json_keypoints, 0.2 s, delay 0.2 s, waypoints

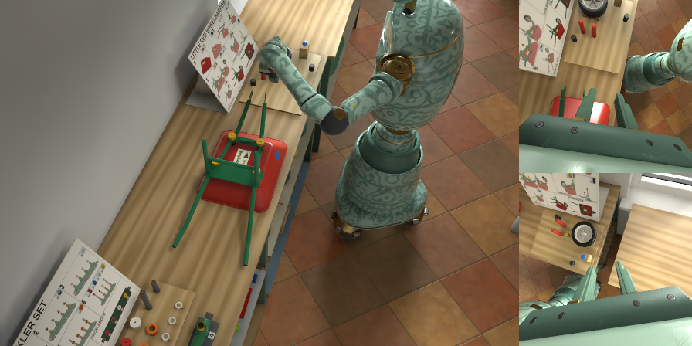R 475 -299 1153, 36 22 -91, 49 -87 -1, 36. L 469 290 1103, 0 -43 -91, -100 0 0, 34. Base. Camera 135 1619 2391, 17 -57 -80, -96 -29 0
{"right": {"points": [431.6, -325.3, 1261.5, 461.5, -275.2, 1153.0, 489.1, -323.7, 1152.6]}, "left": {"points": [468.7, 341.2, 1211.2, 441.6, 290.3, 1102.5, 496.0, 290.0, 1102.7]}, "base": [0.0, 0.0, 0.000]}

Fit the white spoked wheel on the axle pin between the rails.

{"right": {"points": [431.6, -323.8, 1261.6, 461.9, -273.9, 1153.1, 489.2, -322.5, 1152.7]}, "left": {"points": [468.9, 342.6, 1211.5, 441.8, 291.5, 1102.8, 496.2, 291.3, 1103.0]}, "base": [-1.0, -12.2, 0.000]}
